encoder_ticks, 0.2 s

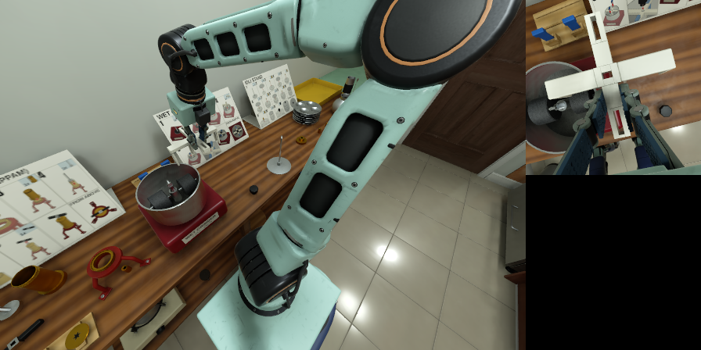R joints 109 30 112 117 145 -58 18, 442 -114 315, 34 -2 -94, -3 -100 1, 21. Torso joints 338. Base. Camera -26 78 672, 45 -48 -75, -73 -68 0
3284,2391,3318,3381,3696,1388,2247,21,338,0,0,2048

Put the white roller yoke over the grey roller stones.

3280,2391,3398,3425,3688,1389,2337,10,338,0,0,2048
